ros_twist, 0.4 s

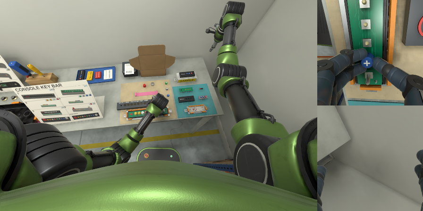R 858 -357 308, 70 -12 -71, 69 -12 71, 126, tips 0 -75 146, 12 74 147, -12 74 147. L 437 0 38, -9 0 -100, 100 0 -9, 6, tips 0 11 144, 12 -13 146, -12 -12 146. Camera 94 0 835, 43 1 -90, 2 -100 0

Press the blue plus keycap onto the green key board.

right_twist: {linear: {x: 0.001, y: 0.000, z: -0.001}, angular: {x: 0.00, y: 0.00, z: 0.00}}
right_gripper: {position: 0.126}
right_thumb: {thumb_x: 0.000, thumb_y: 0.000, thumb_z: 0.000}
right_index: {index_x: 0.000, index_y: 0.000, index_z: 0.000}
right_middle: {middle_x: 0.000, middle_y: 0.000, middle_z: 0.000}
left_twist: {linear: {x: 0.000, y: -0.003, z: 0.015}, angular: {x: 0.00, y: 0.00, z: 0.00}}
left_gripper: {position: 0.011}
left_thumb: {thumb_x: 0.000, thumb_y: 0.032, thumb_z: 0.009}
left_index: {index_x: 0.000, index_y: -0.031, index_z: 0.007}
left_middle: {middle_x: 0.000, middle_y: -0.029, middle_z: 0.008}
